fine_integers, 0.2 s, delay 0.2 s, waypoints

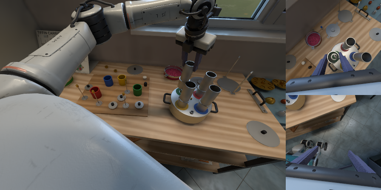R 270 -349 305, 0 0 -100, 0 -100 0, 128. L 626 126 265, 36 -8 -93, -21 -98 0, 47. Base. Head 36 49. Camera 133 46 558, 53 39 -75, 59 -81 0
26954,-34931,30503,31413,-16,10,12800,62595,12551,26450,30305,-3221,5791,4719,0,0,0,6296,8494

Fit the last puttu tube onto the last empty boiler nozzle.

27022,-34850,30501,31415,-17,6,12800,62779,11449,23950,30289,-3211,5849,3722,-1,1,-12,6164,8481
